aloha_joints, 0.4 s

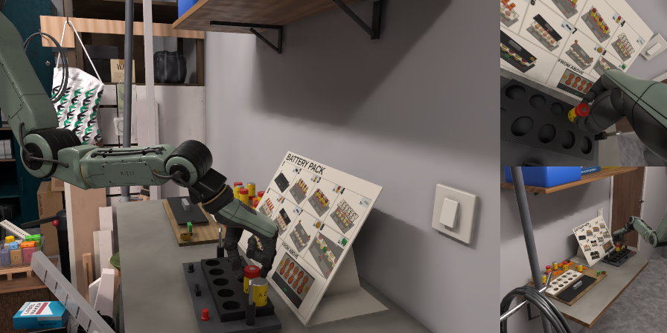R joints 83 26 72 20 -66 -32, 242 -637 77, 1 0 -100, 60 -80 1, 15, tips 19 32 149, 20 79 150, 9 54 76, -14 52 68. Torso joints 790. Base. Camera -422 -1006 453, 85 49 -20, 50 -87 2
[1.445, 0.452, 1.258, 0.343, -1.149, -0.562, 0.13, 0.019, 0.032, 0.149, 0.020, 0.079, 0.150, 0.009, 0.054, 0.076, -0.014, 0.052, 0.068, 0.790, 0.000, 0.000, 0.000]

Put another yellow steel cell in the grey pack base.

[1.444, 0.450, 1.248, 0.345, -1.135, -0.567, 0.00, 0.020, 0.039, 0.147, 0.021, 0.072, 0.149, 0.009, 0.054, 0.076, -0.014, 0.052, 0.067, 0.790, 0.000, 0.000, 0.000]
